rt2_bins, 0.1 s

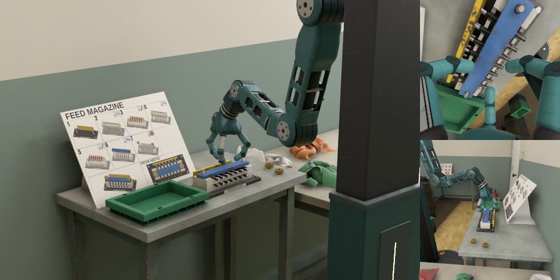R 493 -38 86, 0 0 -100, -99 -12 0, 51, tips 0 -35 139, 29 17 139, -29 17 139. Base. Camera -1051 1246 707, 76 -60 -27, -62 -78 0

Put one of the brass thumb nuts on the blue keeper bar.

0 128 128 128 128 128 128 117 128 119 133 138 134 133 118 134 133 128 128 128
